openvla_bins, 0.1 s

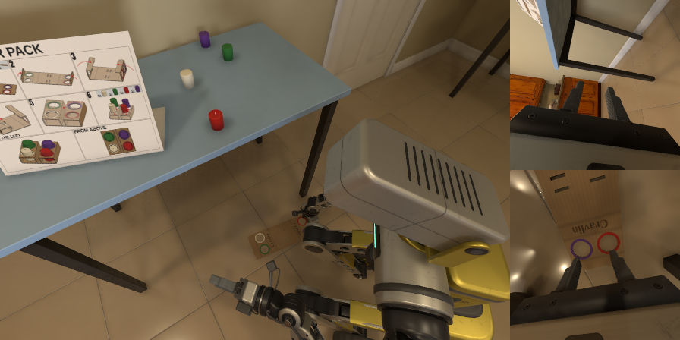R 287 284 1327, 1 57 82, -37 -76 53, 53. L -103 307 656, -93 -19 33, 16 60 78, 41. Base. Camera 1336, -2 -57 -82

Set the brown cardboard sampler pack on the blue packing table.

128 128 129 128 128 128 123 128 128 129 128 128 128 94 128 128 128
